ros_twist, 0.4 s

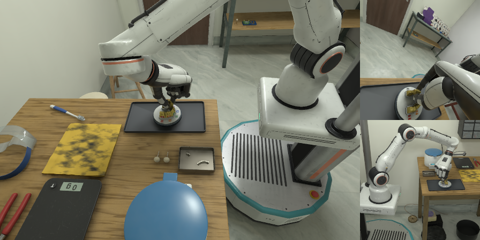R 522 194 64, -1 -3 -100, -46 -89 3, 0, tips 21 51 177, 22 83 178, 9 63 97, -14 58 85, -31 57 77. Base. Camera 355 658 528, 18 -63 -76, -97 -22 -5

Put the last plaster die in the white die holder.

twist: {linear: {x: -0.001, y: -0.001, z: -0.031}, angular: {x: 0.00, y: 0.00, z: 0.00}}
gripper: {position: 0.000}
thumb: {thumb_x: 0.000, thumb_y: 0.000, thumb_z: 0.000}
index: {index_x: 0.000, index_y: 0.000, index_z: 0.000}
middle: {middle_x: 0.000, middle_y: 0.000, middle_z: 0.000}
ring: {ring_x: 0.000, ring_y: 0.000, ring_z: 0.000}
little: {little_x: 0.000, little_y: 0.000, little_z: 0.000}
cmd_vel: {linear: {x: 0.000, y: 0.000}, angular: {z: 0.000}}
